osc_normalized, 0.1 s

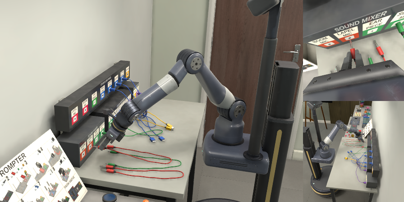R 600 356 55, 57 1 -82, 1 -100 0, 13. Base. Camera 92 1609 758, 21 -92 -34, -97 -24 3

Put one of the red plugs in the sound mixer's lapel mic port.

[0.013, 0.003, -0.005, -0.008, 0.002, 0.000, 1.00, 0.000, 0.000, 0.000]
